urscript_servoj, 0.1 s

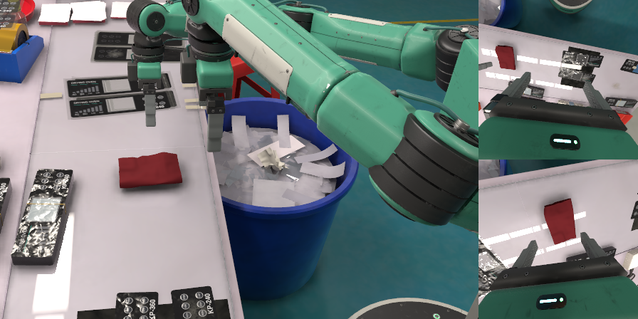R joints 74 47 -60 72 87 -98 23, 699 -375 893, 1 26 -97, 1 97 26, 90. L joints 119 8 -98 70 -62 97 -119, 616 -28 1121, 0 0 -100, 0 100 0, 110. Torso joints 526. Camera 725 739 1679, -16 -76 -63, -99 15 7
servoj([1.2903, 0.8227, -1.0415, 1.2550, 1.5256, -1.7027, 0.4068]) # right
rq_move(46) # right
servoj([2.0816, 0.1411, -1.7093, 1.2157, -1.0776, 1.6895, -2.0731]) # left
rq_move(0) # left
set_torso([0.526])

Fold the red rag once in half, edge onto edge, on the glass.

halt
